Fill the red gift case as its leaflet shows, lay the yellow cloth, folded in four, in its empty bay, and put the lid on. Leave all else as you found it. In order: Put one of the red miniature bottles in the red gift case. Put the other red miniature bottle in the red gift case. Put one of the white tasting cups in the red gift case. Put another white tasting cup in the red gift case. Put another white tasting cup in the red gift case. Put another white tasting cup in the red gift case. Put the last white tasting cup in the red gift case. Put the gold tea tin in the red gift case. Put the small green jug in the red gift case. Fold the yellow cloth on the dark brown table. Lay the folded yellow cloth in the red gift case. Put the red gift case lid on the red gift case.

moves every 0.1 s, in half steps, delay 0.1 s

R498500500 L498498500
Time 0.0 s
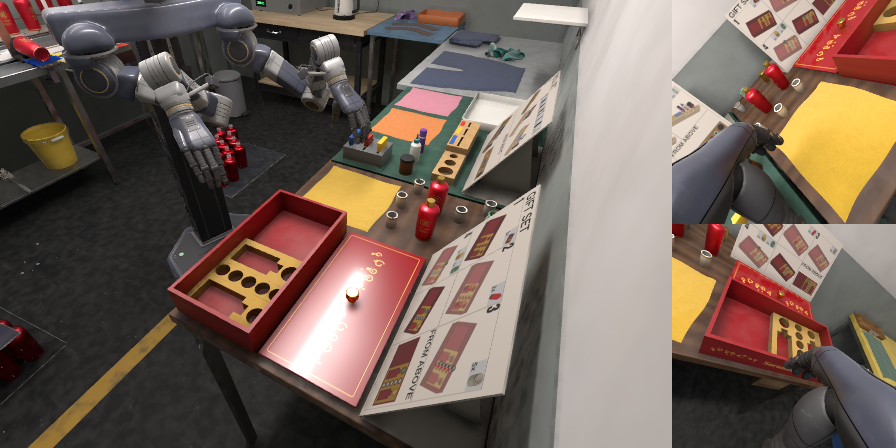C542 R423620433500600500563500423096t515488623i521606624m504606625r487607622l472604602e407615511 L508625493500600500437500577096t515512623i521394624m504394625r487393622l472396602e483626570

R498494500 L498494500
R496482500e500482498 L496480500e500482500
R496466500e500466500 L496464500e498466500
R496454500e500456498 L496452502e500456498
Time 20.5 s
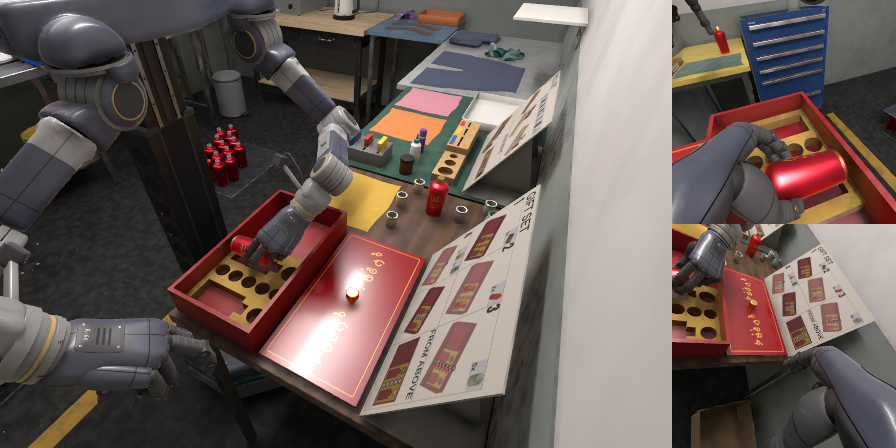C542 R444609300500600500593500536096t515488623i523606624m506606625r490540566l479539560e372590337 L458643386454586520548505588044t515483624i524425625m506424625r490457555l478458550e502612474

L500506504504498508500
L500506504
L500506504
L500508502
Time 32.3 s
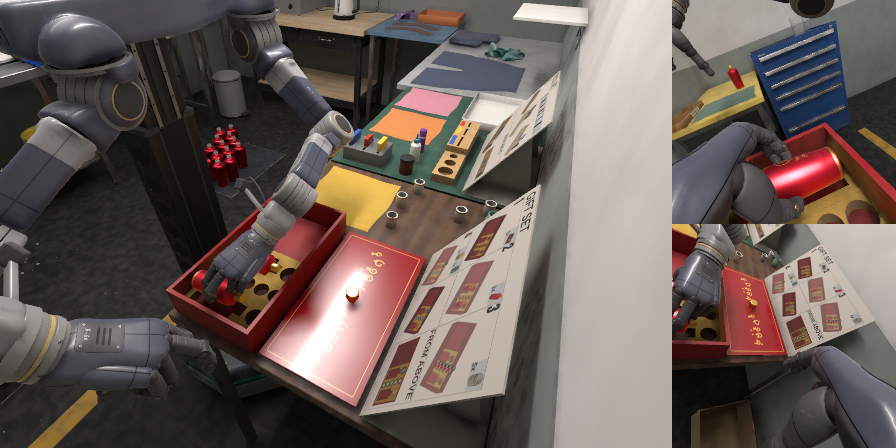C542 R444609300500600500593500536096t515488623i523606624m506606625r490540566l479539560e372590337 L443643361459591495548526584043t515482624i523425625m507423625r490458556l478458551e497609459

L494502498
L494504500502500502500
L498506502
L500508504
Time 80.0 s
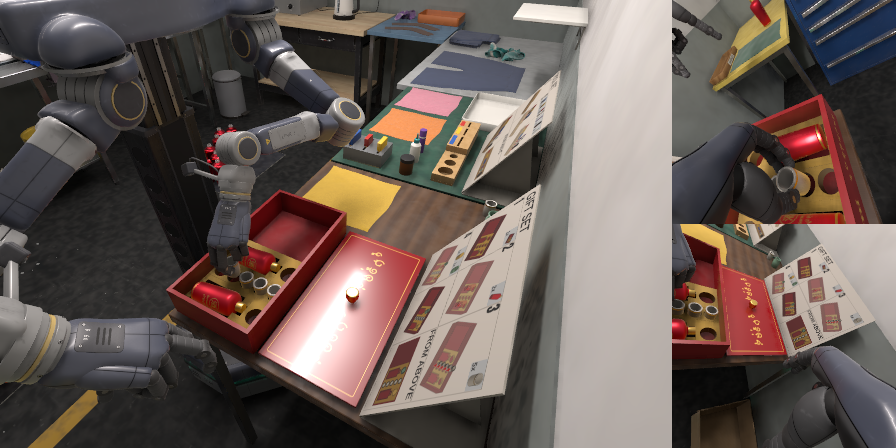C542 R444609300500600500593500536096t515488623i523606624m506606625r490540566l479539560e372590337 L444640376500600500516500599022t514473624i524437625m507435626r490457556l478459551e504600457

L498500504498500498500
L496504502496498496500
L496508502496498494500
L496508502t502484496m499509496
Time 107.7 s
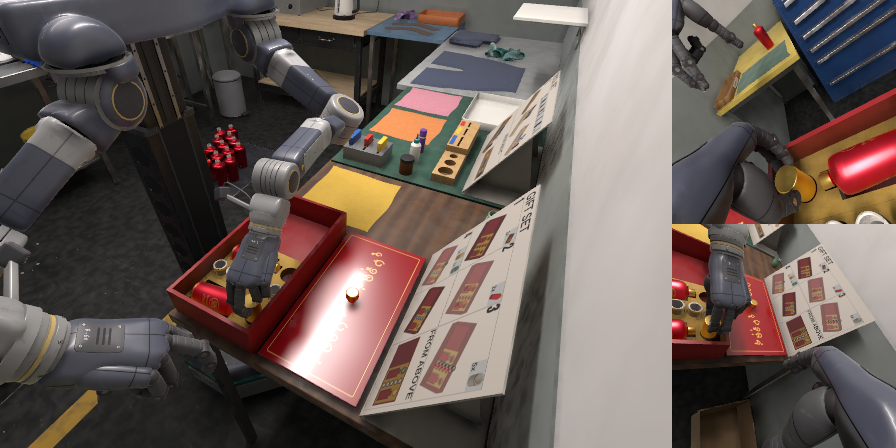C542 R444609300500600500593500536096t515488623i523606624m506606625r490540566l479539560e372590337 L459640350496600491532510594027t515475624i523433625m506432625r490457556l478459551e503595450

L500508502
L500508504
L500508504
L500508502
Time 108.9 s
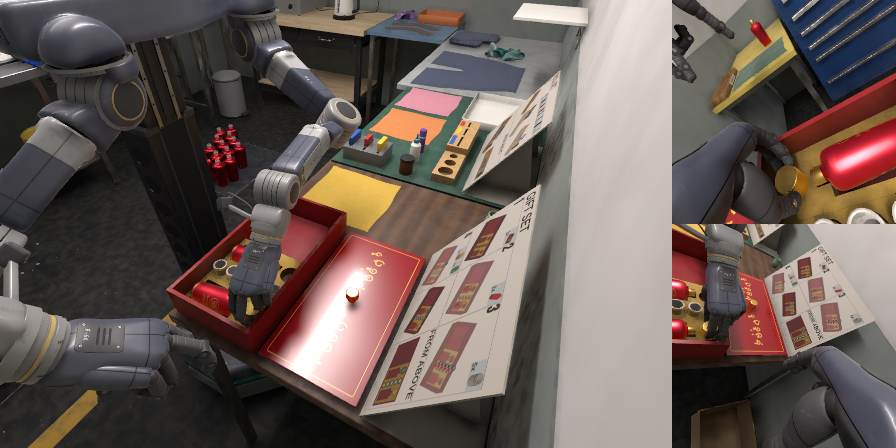C542 R444609300500600500593500536096t515488623i523606624m506606625r490540566l479539560e372590337 L459645350496600491532510594031t515477624i523432625m506431625r490457556l478459551e501598451

Lt500503500i500496500m500497500
Lt500502500i500496500m500497500r500501501l500501501
L500498502r500503503
Lr500502506l501502505
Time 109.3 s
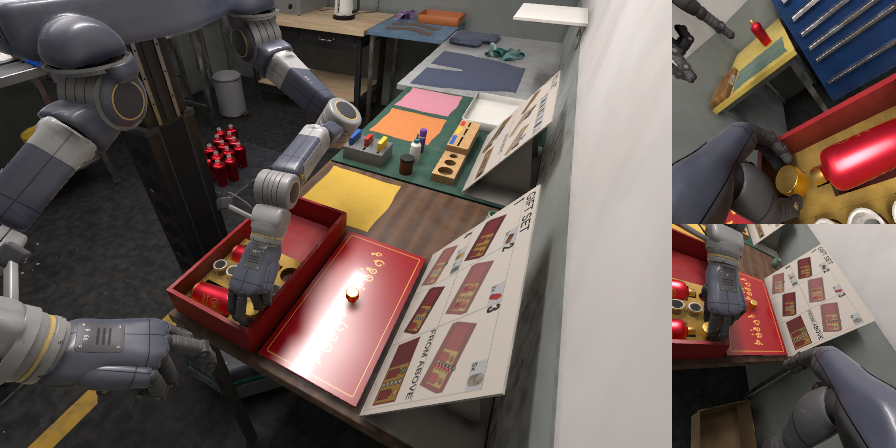C542 R444609300500600500593500536096t515488623i523606624m506606625r490540566l479539560e372590337 L459645350497600491532510594038t515480624i523427625m506427625r490459557l478459552e501598451

Ll501501504
hold
Lr500500502l500500502
Lr500500502
L500494504r500500502l500500502
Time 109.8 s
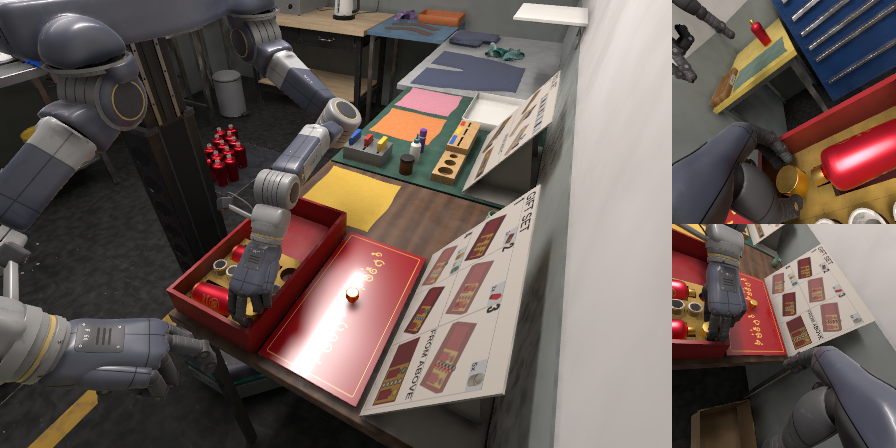C542 R444609300500600500593500536096t515488623i523606624m506606625r490540566l479539560e372590337 L459645350497600491532510594038t515480624i523427625m506427625r490460563l478461557e501598451

L504468506500498500500r500500502
L514442509500496500500t500504500i500496500m500495500r500500502l501500502e520472501
L541436522500488500500t500506500i500494500m500493500
L568444537500480500500
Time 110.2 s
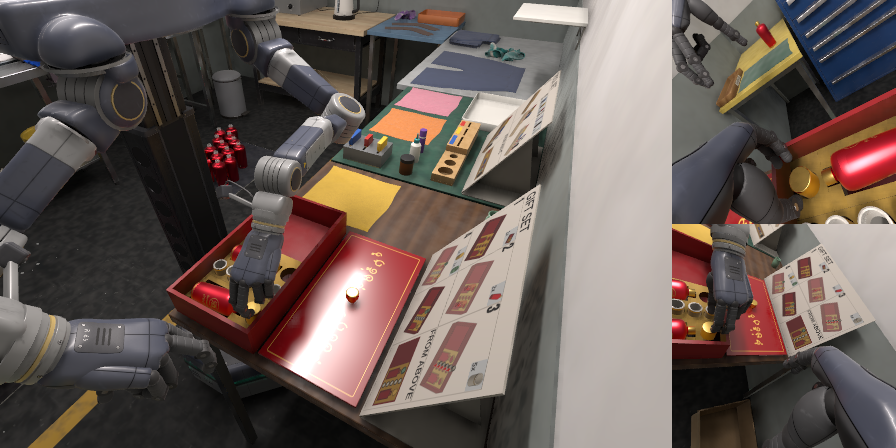C542 R444610299500600500593500536096t515488623i523606624m506606625r490540566l479539560e372590337 L463635352497600491527510596045t515483624i523423625m506423626r490460565l479461559e505594453

L586464546500476500500l500500501
L596486550500474500500e533504563
L598496550500474500500e529504565
L596498550500474500500e523506563
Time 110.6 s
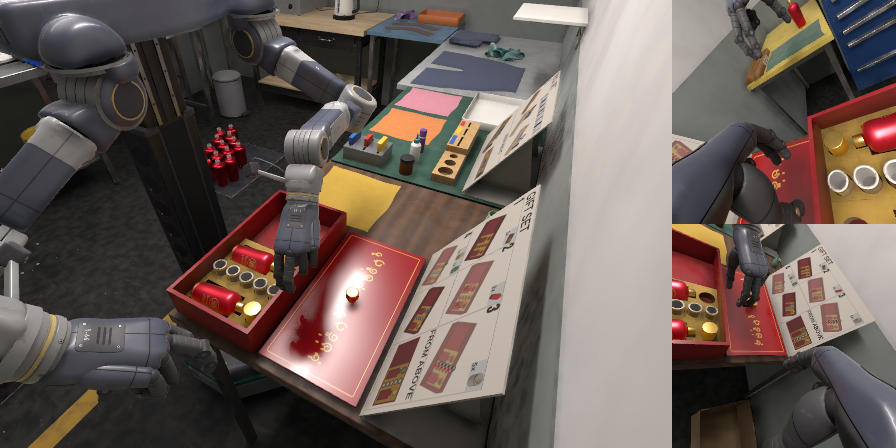C542 R444609300500600500593500536096t515488623i523606624m506606625r490540566l479539560e372590337 L484631362499599490508510599050t515486624i523421625m506420626r490460566l478461560e513594467

L596498550500472500500e519506559
L598498550500472500500
L598496550500472498500
L598496550502472498500
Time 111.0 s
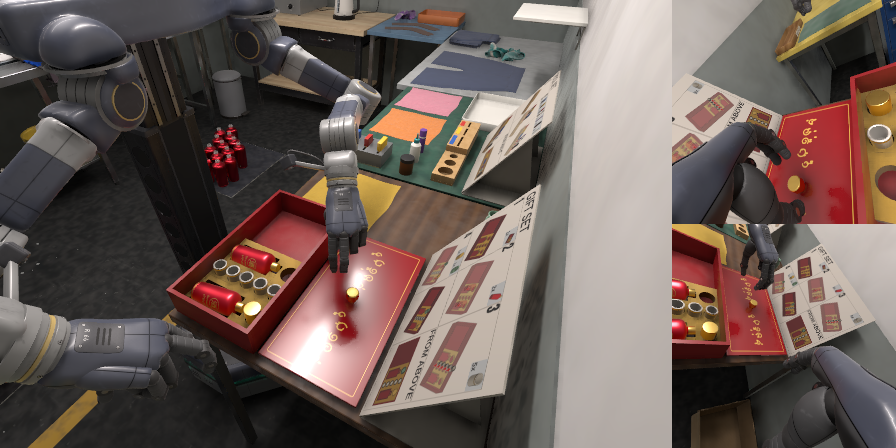C542 R444609300500600500593500536096t515488623i523606624m506606625r490540566l479539560e372590337 L506630373501599489487511599050t515486624i523421625m506420626r490460566l478461560e516596481

L598498550502472500500e506498546
L598498548500472500500e506496544
L598496550500474500500e504496540
L598496550500474500500e504496536
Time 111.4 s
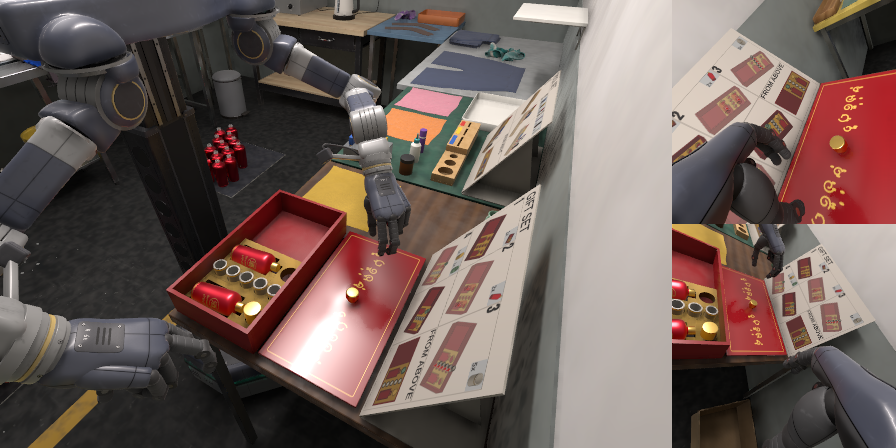C542 R444609300500600500593500536096t515488623i523606624m506606625r490540566l479539560e372590337 L525630382503599490469510594050t515486624i523421625m506420626r490460566l478461560e517596488

L598496550500472498500e503496530
L596496550500472498500e503494526
L596496550500472500500
L598496548500472500500
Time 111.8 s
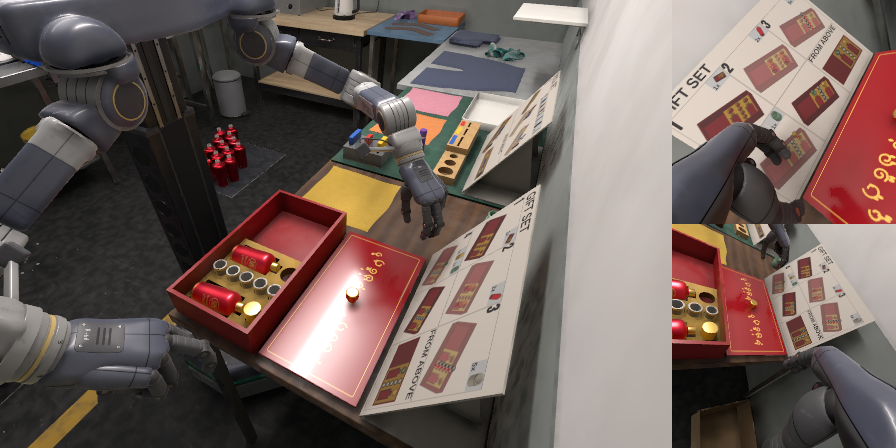C542 R444609300500600500593500536096t515488623i523606624m506606625r490540566l479539560e372590337 L550629394505599491447510584050t515486624i523421625m506420626r490460566l478461560e517595497

L598498550500472498500
L598496550500472498500e506486508
L598496550500472500500e508480504
L598496550500474500500e508482498
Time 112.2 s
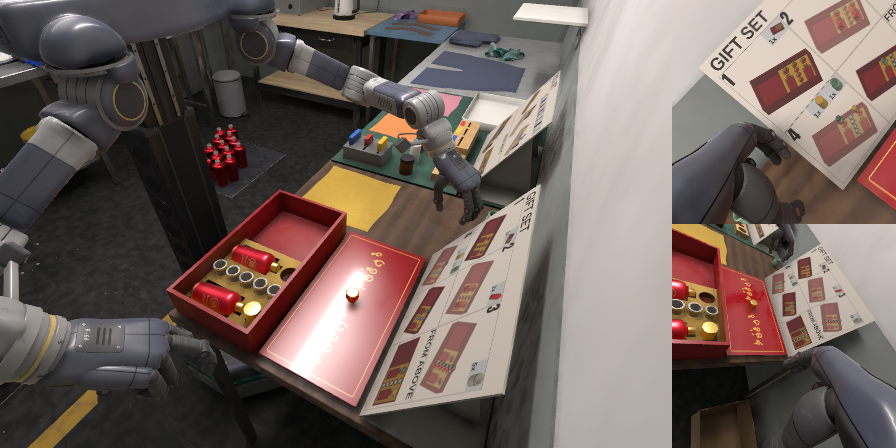C542 R444609300500600500593500536096t515488623i523606624m506606625r490540566l479539560e372590337 L569629404507599493433510573050t515486624i523421625m506420626r490460566l478461560e518593499

L596498550500474498500e508484492
L596498550500472498500e509480486
L596500548500472498500e511476478
L588508544500474498500
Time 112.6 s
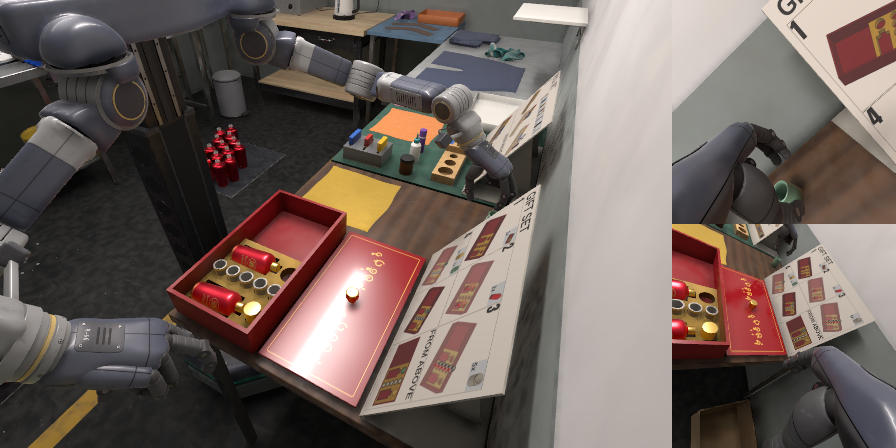C542 R444609300500600500593500536096t515488623i523606624m506606625r490540566l479539560e372590337 L591629415508599494419510558050t515486624i523421625m506420626r490460566l478461560e520589498

L561528531500482498500
L531542517500490498500
L510532508
hold
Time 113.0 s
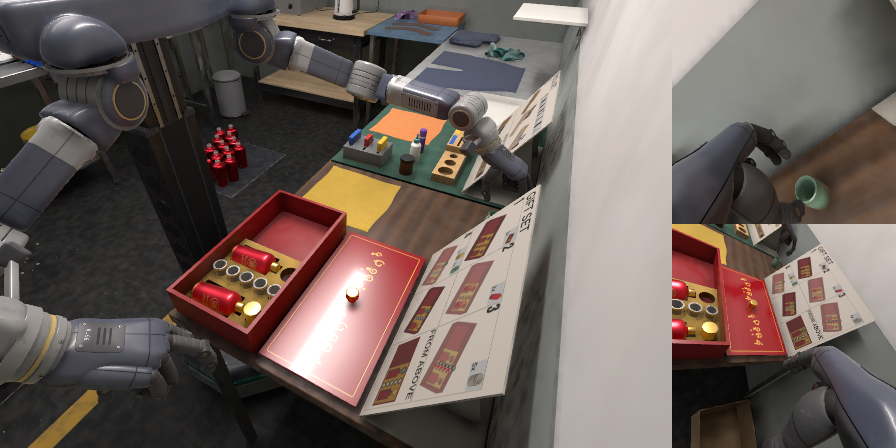C542 R444609300500600500593500536096t515488623i523606624m506606625r490540566l479539560e372590337 L603636420509599495413510548050t515486624i523421625m506420626r490460566l478461560e521588492

hold
hold
L496522502
L496544502t500496500i500503500m500504500
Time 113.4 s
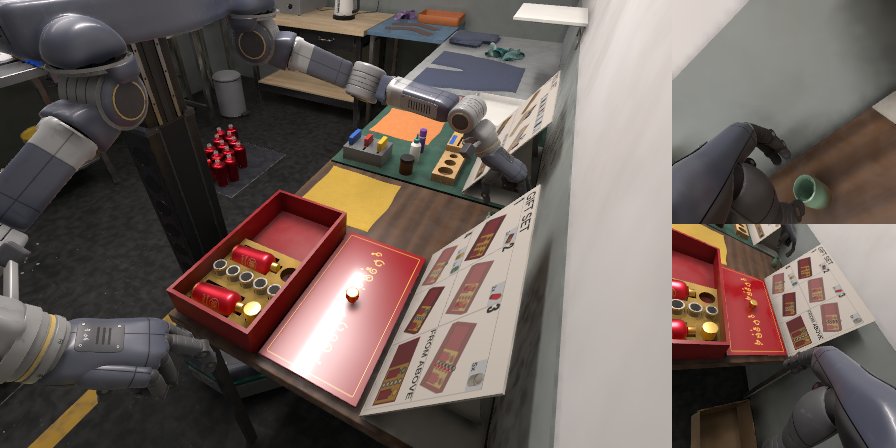C542 R444609300500600500593500536096t515488623i523606624m506606625r490540566l479539560e372590337 L603638420510599495413511548050t515486624i523421625m506420626r490460566l478461560e520589492

L496546500t501495500i500502500m500502499
L498536500t500497500i500503500m500503500
L498520502t500496500m500502500
Lt501491498i500505499m500505499r500500498l500500498
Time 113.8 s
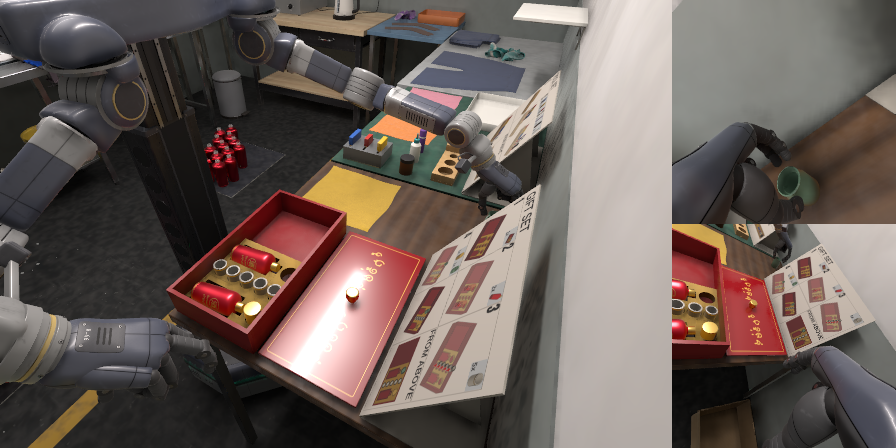C542 R444609300500600500593500536096t515488623i523606624m506606625r490540566l479539560e372590337 L603646420509599495413511548043t515481624i523424625m506424625r490460566l478461560e519592490

Lt500501500i500501500m500501500r500500501l501500500
Lt500499500i500503500m500503500r500500501
Lt499499501i500503501m500504501l500500501
Li500504500
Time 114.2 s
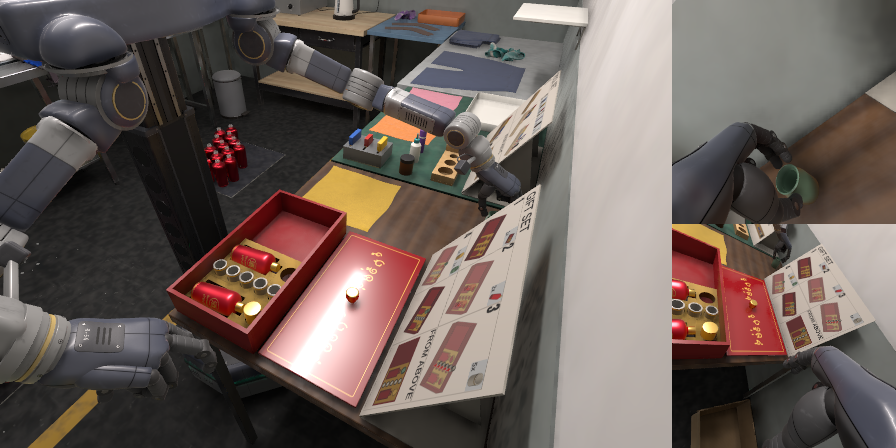C542 R444609300500600500593500536096t515488623i523606624m506606625r490540566l479539560e372590337 L603646420510599495413511548035t515478624i523428625m506428625r490460566l479461560e519592490

Lt500497500i500505500m500505500
Lt500496500i500505500m500505500
Lt500496500i500505500m500505500
Lt500499500i500501500m500501500
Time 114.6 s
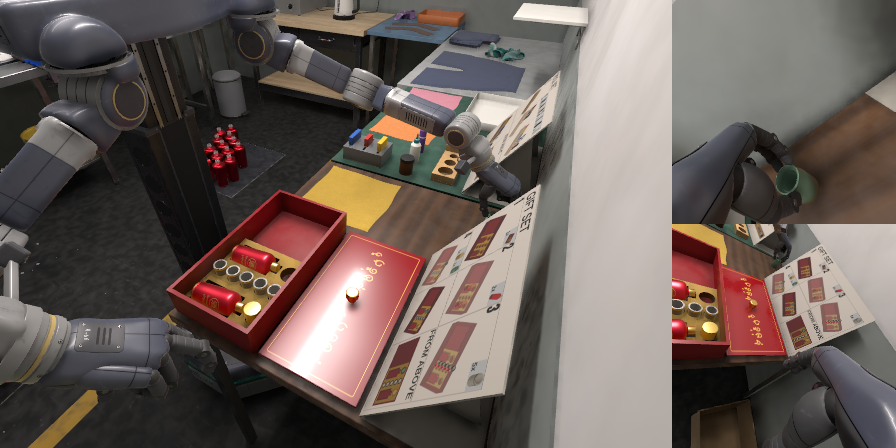C542 R444609300500600500593500536096t515488623i523606624m506606625r490540566l479539560e372590337 L603646420510599495413511548029t515476624i524432626m506432626r490460566l478461560e519592490

Lt501493498i500503499m500503498r500500499l501500499
Lt501487496i499505498m500505497r500500497l501500497
Lt502484496i499507498m500507497
Lr500500497l501500497
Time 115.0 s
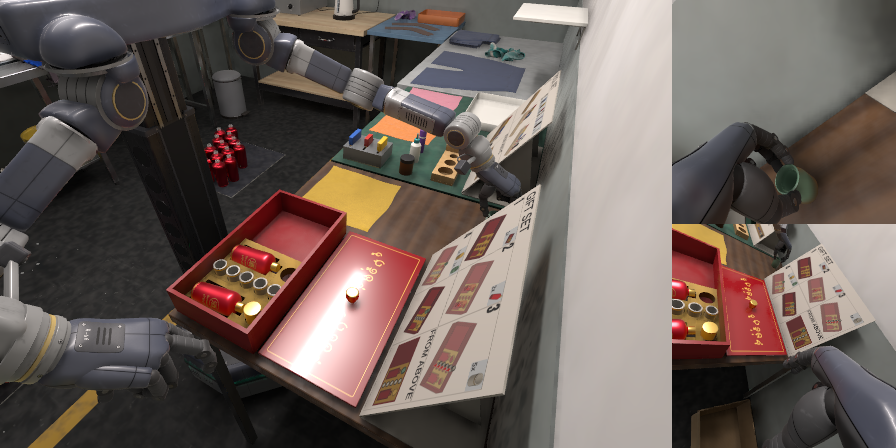C542 R444609300500600500593500536096t515488623i523606624m506606625r490540566l479539560e372590337 L603646420510599495413511548027t515475624i524433625m506433625r490460564l479461558e519592490

Li499508498r500500497
Lt501486497l500500498
Lr500500497l500500498
hold
L496494502r500499497l500499498
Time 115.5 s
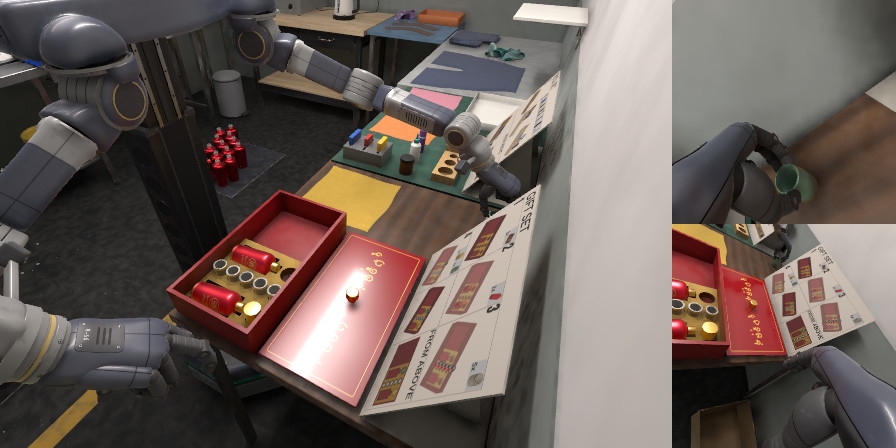C542 R444609300500600500593500536096t515488623i523606624m506606625r490540566l479539560e372590337 L603646420510599495413511548026t515474624i524433625m506434625r490460560l479461554e519592490

L494472500500502502500
L484450497500506502500e509480514
L451450486498516500500r500499498l500499498
L419466477498528500500
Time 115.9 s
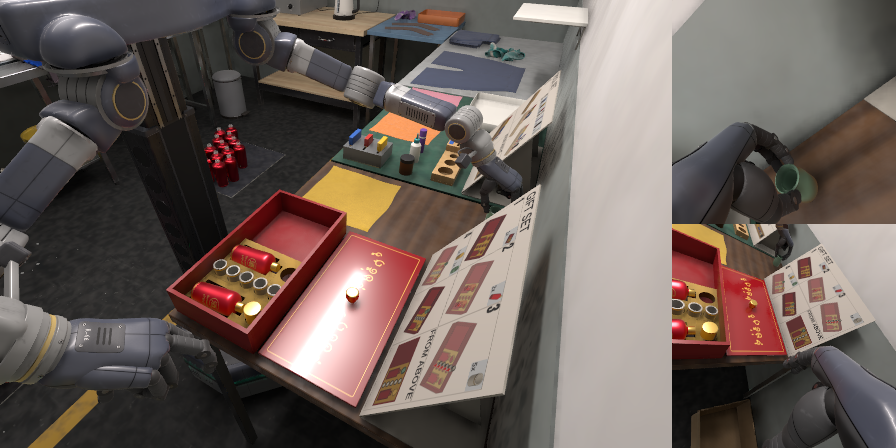C542 R444609300500600500593500536096t515488623i523606624m506606625r490540566l479539560e372590337 L600639419509599495415510551026t515474624i524433625m506434625r490459558l478460553e520591495

L403478472500534500500
L399480470500536500500r500498499
L399482470500536500500e493510524
L399482470500536502500
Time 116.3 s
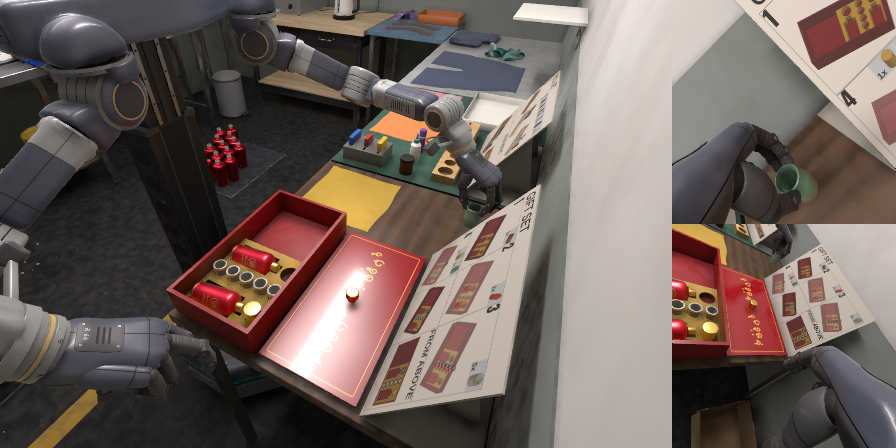C542 R444609300500600500593500536096t515488623i523606624m506606625r490540566l479539560e372590337 L582634413508599493428511568026t515474624i524433625m506434625r490458556l478459551e517594501

L399480468500536502500
L401482468500534500500
L401482470500534500500
L401482470500536502500e502498498
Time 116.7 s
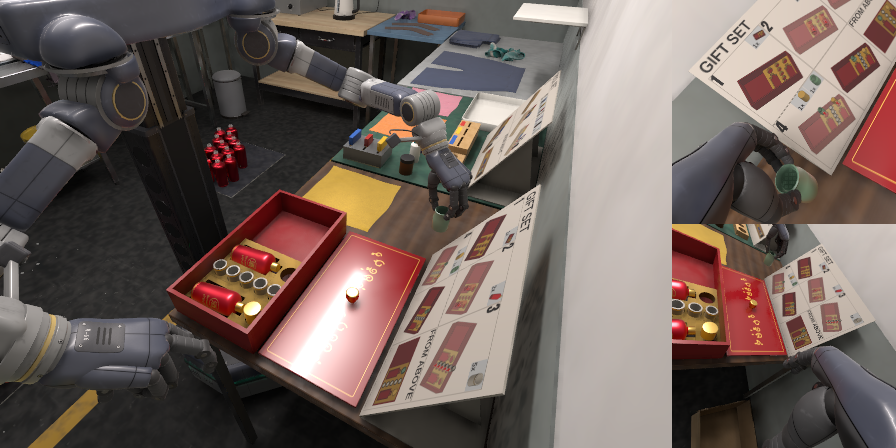C542 R444609300500600500593500536096t515488623i523606624m506606625r490540566l479539560e372590337 L557630405506599491451511586026t515474624i524433625m506434625r490457556l478459551e515597505

L401480470500536502500e504494494
L401480470500534502500e503496488
L401482470500534502500t500485496l500499500e505496482
L401482470500536500500e507496476
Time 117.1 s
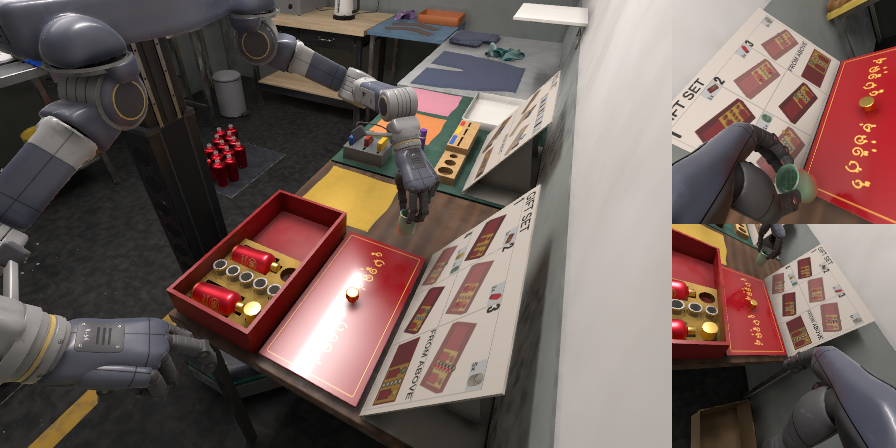C542 R444609300500600500593500536096t515488623i523606624m506606625r490540566l479539560e372590337 L538627399503599490472510596026t515474624i524433625m506434625r490457556l478459551e516596504

L401480470498536500500e507494472
L401480470498534502500
L403480470500534500500
L403480470500534500500
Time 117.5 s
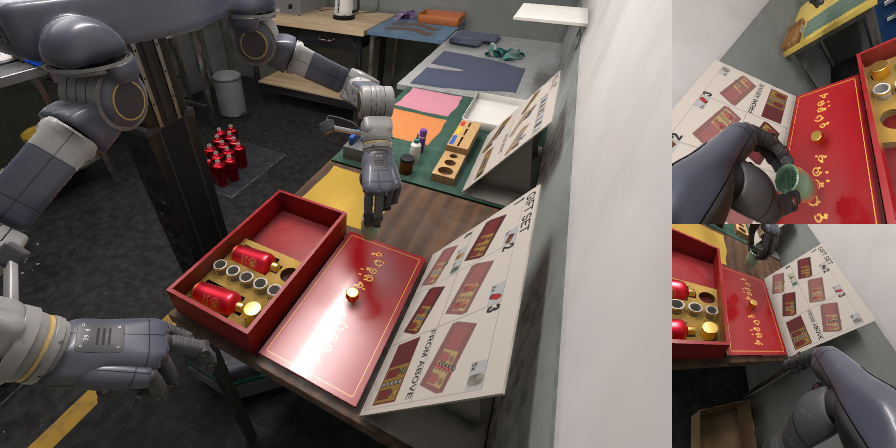C542 R444609300500600500593500536096t515488623i523606624m506606625r490540566l479539560e372590337 L516623391500599489499511599026t514474624i524433625m506433625r490457556l478458551e517595498

L401480470500534500500
L401482470500536502500e504486444
L403482470500536502500e501484440
L405488470498534500500e495490438
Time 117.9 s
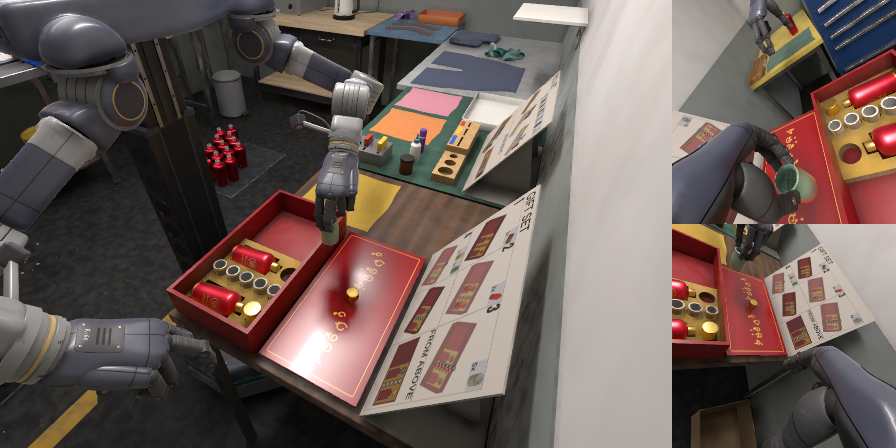C542 R444609300500600500593500536096t515488623i523606624m506606625r490540566l479539560e372590337 L494619384497599490526510596026t514474624i524433625m506433625r490457556l478458551e518593486

L417510476498528500500e490502448
L435536483500522500500e484516465
L464556492500512502500e483528487
L486568499e484534505
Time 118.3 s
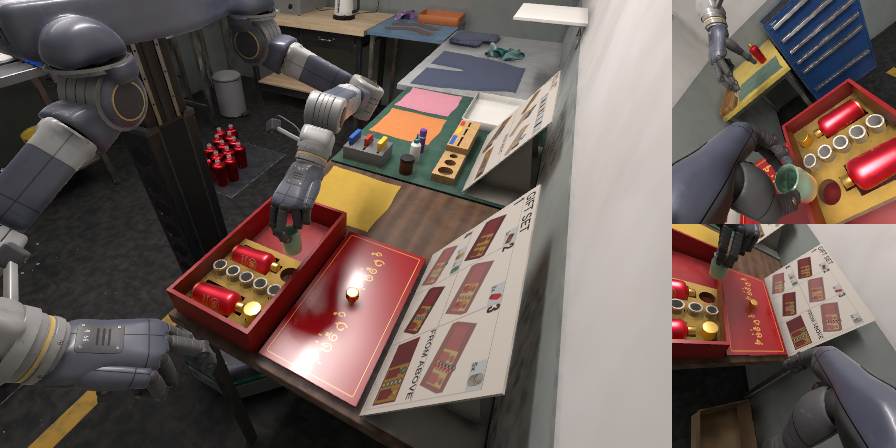C542 R444609299500600500593500536096t515488623i523606624m506606625r490540566l479539560e372590337 L475623377495599491547510588026t514474624i524433625m506433625r490457556l478458551e516594475

L498566502498500500500e484532511
L500554504
L500530502
hold
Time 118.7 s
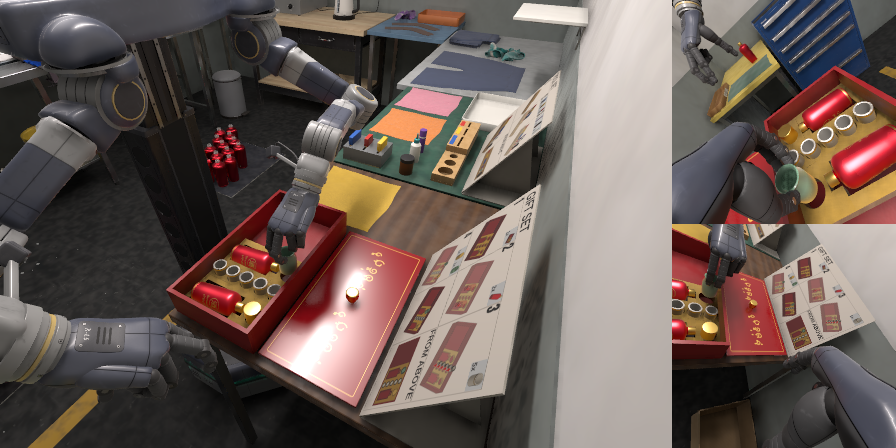C542 R444609300500600500593500536096t515488623i523606624m506606625r490540566l479539560e372590337 L474635377495599491548511587026t514474624i524433625m506433625r490457556l478458551e513599477

L498498502
hold
hold
L500502504502500500500
L500506504t502485496m500506499
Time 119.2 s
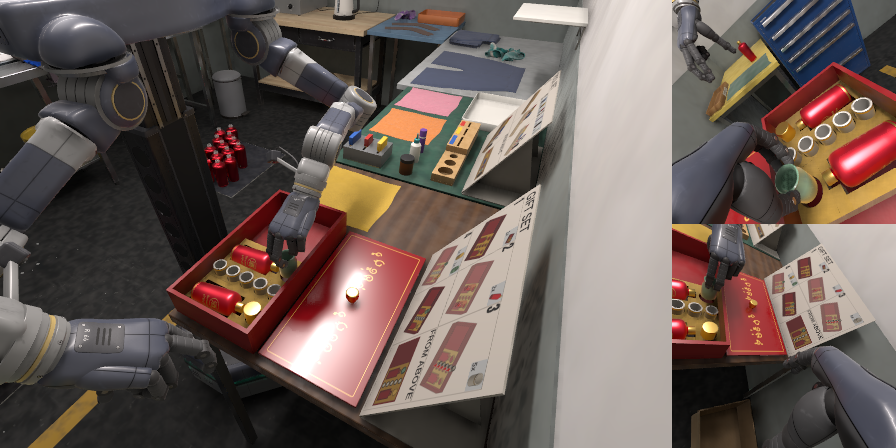C542 R444609300500600500593500536096t515488623i523606624m506606625r490540566l479539560e372590337 L474637377495599491547511587026t514474624i524433625m506433625r490457556l478458551e513600477

L500510502502502500500
L500510502
L498510504
L498510504
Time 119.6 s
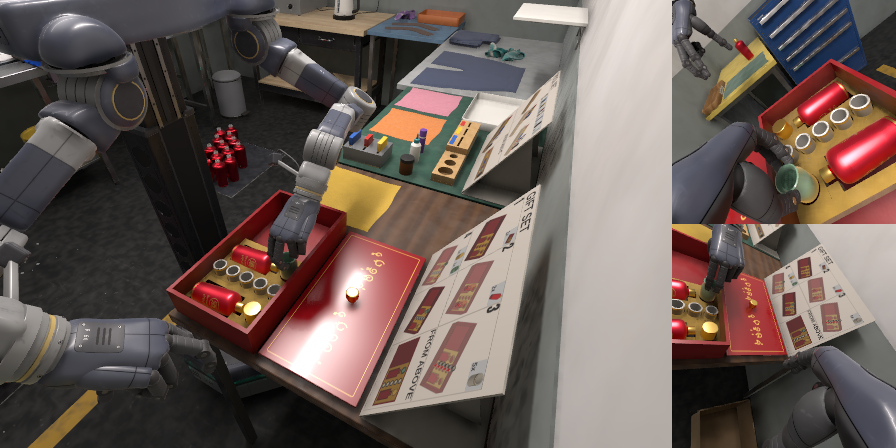C542 R444609300500600500593500536096t515488623i523606624m506606625r490540566l479539560e372590337 L474639377495600492548509587026t515474624i524433625m506433625r490457556l478458551e513600477

L500510502
L500510502
L498510502
L498510504
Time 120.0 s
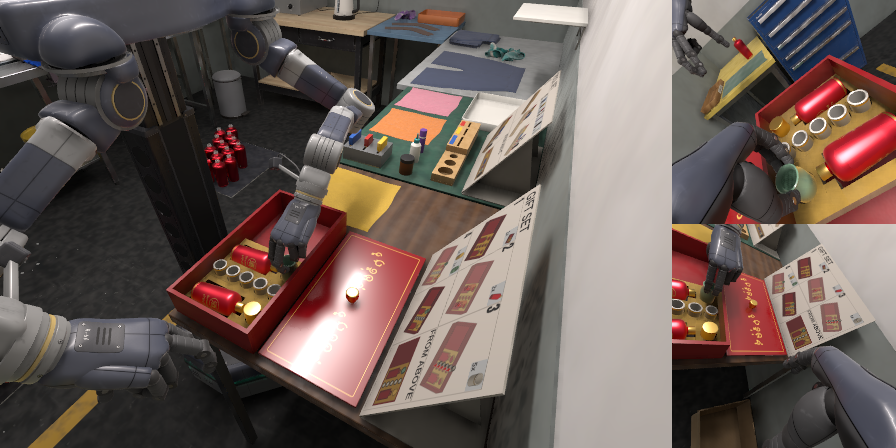C542 R444609300500600500593500536096t515488623i523606624m506606625r490540566l479539560e372590337 L474642377495600492548509587026t515474624i524433625m506433625r490457556l478458551e512602477

L498510504
L500508502t502489497i499506498m500505498
L500504502t501496499i500502499m500502499
Lt500501500i500499500m500499500
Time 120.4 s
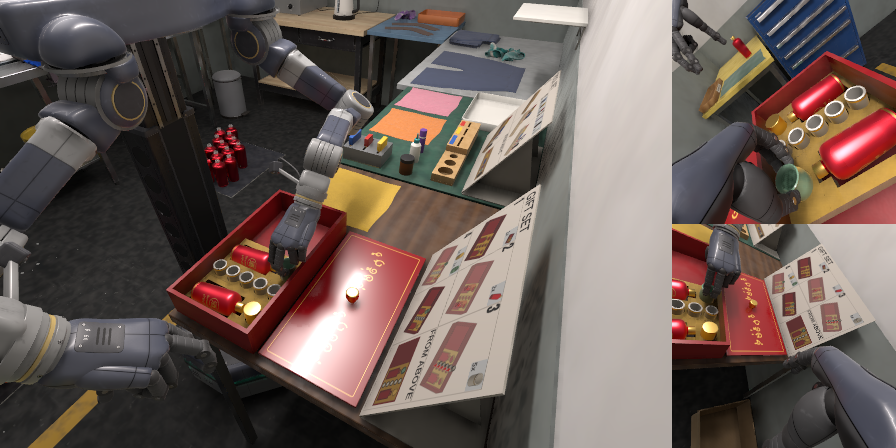C542 R444609300500600500593500536096t515488623i523606624m506606625r490540566l479539560e372590337 L474644377495600492548509587026t515475624i524433625m506434625r490457556l478458551e511603477

Lt499502500i500498500m500497500
Lt500503500i500497500m500496500
Li500497500
hold
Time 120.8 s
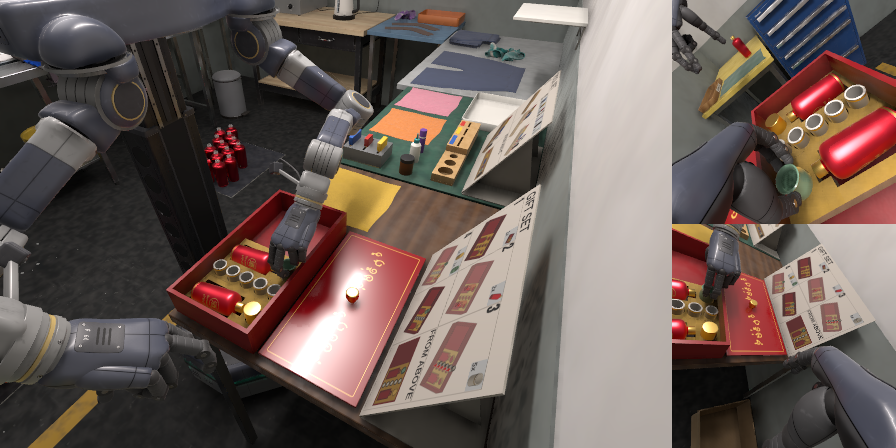C542 R444609300500600500593500536096t515488623i523606624m506606625r490540566l479539560e372590337 L474644377495600492548509587032t515477624i524430625m506431625r490457556l478458551e511603477

Lm500498500r500501501l500500501
Lr500502504l501502503
Li500499500l501503504
Lr500501506l500501503
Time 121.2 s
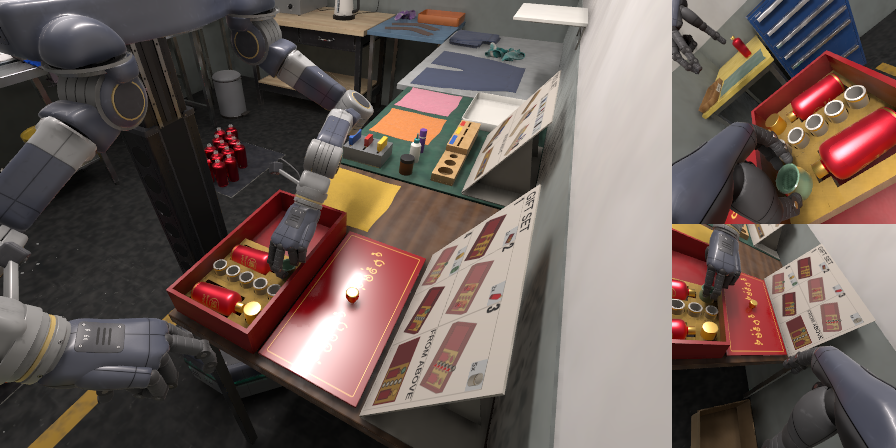C542 R444609300500600500593500536096t515488623i523606624m506606625r490540566l479539560e372590337 L474644377495600492548509587036t515478624i524428625m506428625r490459559l478460554e511603477

Lr500501505l500500502
Lr500501504l500500502
L500496502
L498480502r500500502l500500502
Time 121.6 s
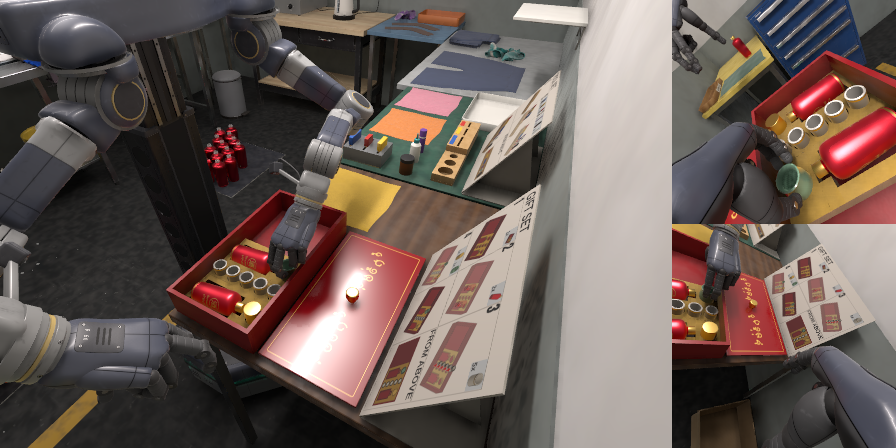C542 R444609300500600500593500536096t515488623i523606624m506606625r490540566l479539560e372590337 L474644377495600492548509587036t515478624i524428625m506428625r490460564l478460556e511603477

L498460506
L505446516l500500502e516476505
L511444526l501501502e519476515
L513458533e515484523
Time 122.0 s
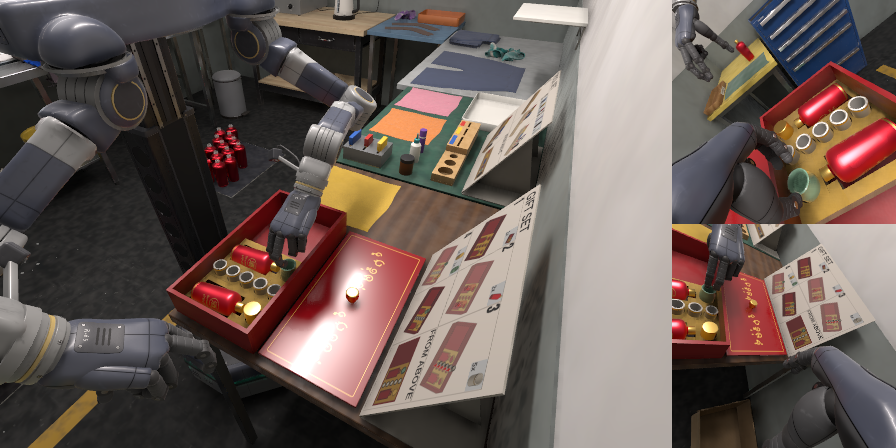C542 R444609299500600500593500536096t515488623i523606624m506606625r490540566l479539560e372590337 L475635379495600492548509587036t515478624i524428625m506428625r490460566l478460558e513600478

L513476533
L507490522
hold
hold
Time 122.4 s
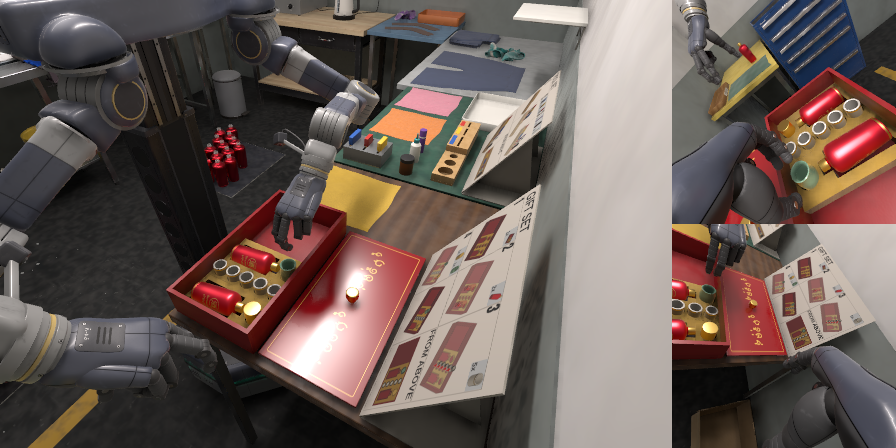C542 R444609300500600500593500536096t515488623i523606624m506606625r490540566l479539560e372590337 L477630384495600492548509587036t515478624i524428625m506428625r490460566l479461559e515598483

hold
hold
hold
B496500500
B485500500
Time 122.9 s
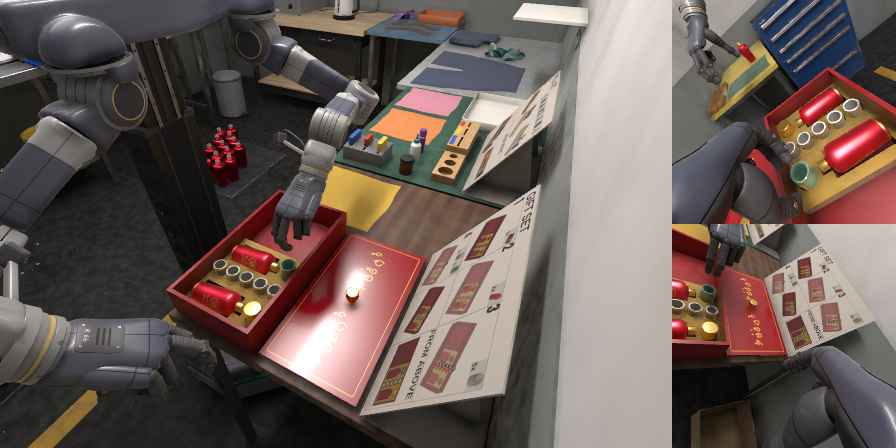C542 R444609300500600500593500536096t515488623i523606624m506606625r490540566l479539560e372590337 L477631384495600492548509587036t515478624i524428625m506428625r490460566l479461559e515598483

R496498504500500500500 B474500500
B471500500
B480500500
hold
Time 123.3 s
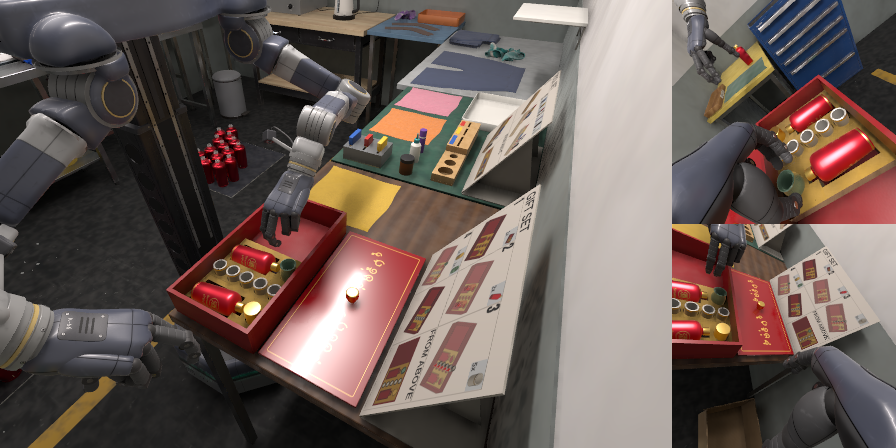C542 R434609305501600500593500536096t515488623i523606624m506606625r490540566l479539560e362590342 L467630390495600492548509587036t515478624i524428625m506428625r490460566l479461559e505598488

hold
hold
hold
hold
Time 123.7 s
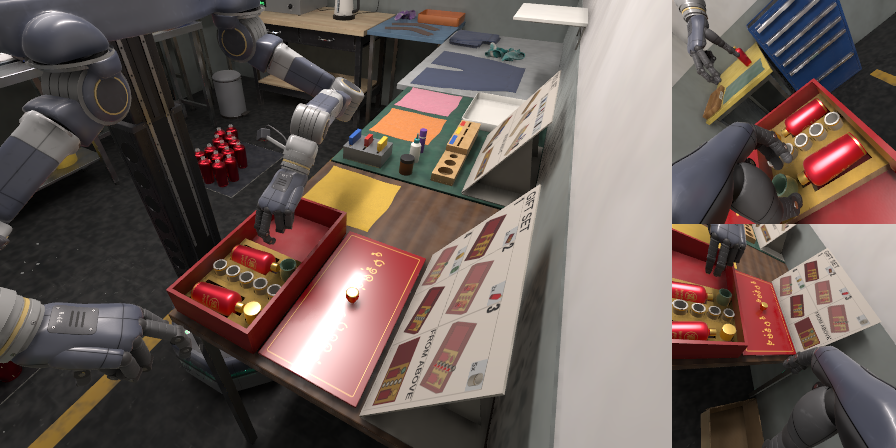C542 R436610304500600500593500536096t515488623i523606624m506606625r490540566l479539560e363590342 L468631389495600493548509587036t515479624i524428625m506428625r490460566l479461559e506598488

hold
R496496504
hold
L504500500
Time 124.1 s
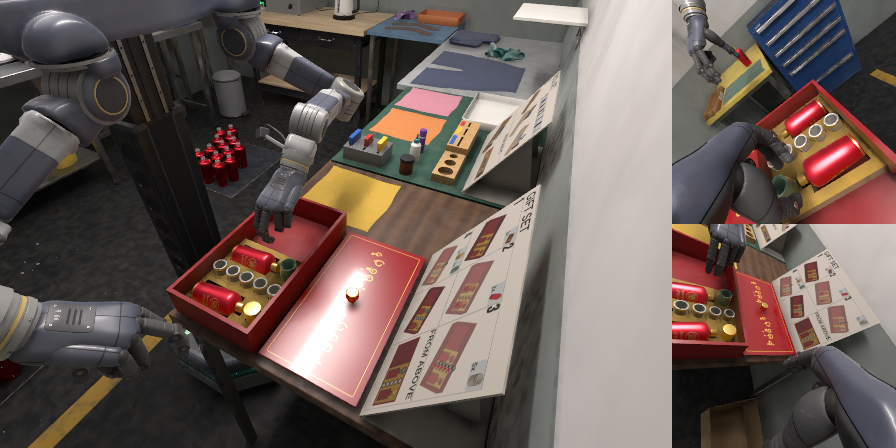C542 R434609305500600500593500536096t515488623i523606624m506606625r490540566l479539560e363590342 L467630390495600492548509587036t515479624i524428625m506428625r490460566l479461559e506598488

hold
R505500518500502500500t500508501i500489501m500492500 L505500518500494500500
R516504543500504500500t500512501i500485501m500488500 L520502543500486500500
R529510567500508500500t500513501i501487500m500488500 L537502566502476500500t500509500i500491500m500491500
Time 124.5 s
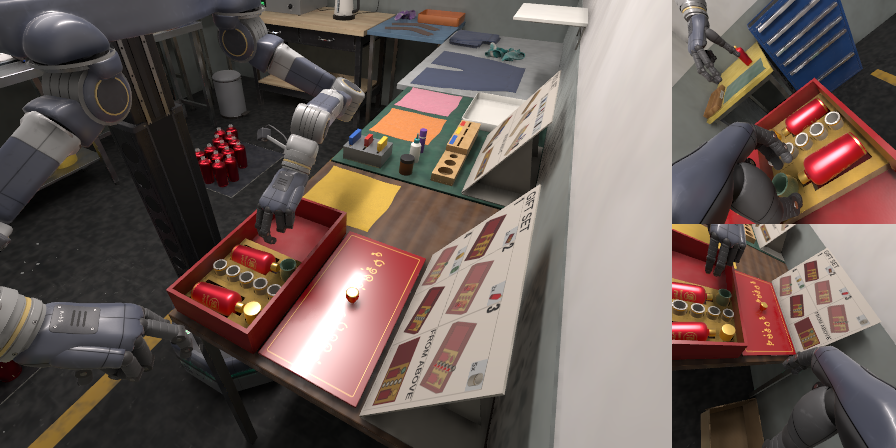C542 R435610306500600500593500536096t515490624i523602625m506604625r490540566l479539560e363590342 L468631390495600492547509588036t515479624i524428625m506428625r490460566l479461559e506598489

R540514586500510500500t500512500i501489500m500488500e493538524 L550504584502468500500t500511500i500490500m500490500e490514595
R544516596500512500500t500511500i500495500m500488500e495538524 L556504594502466500500m500492500
R544518596500512500500t500505500i500495500m500495500e501536524 L556506596504464500500
R544518596500512500500t500504500i500497500m500495500e507534522 L554506594504464500500
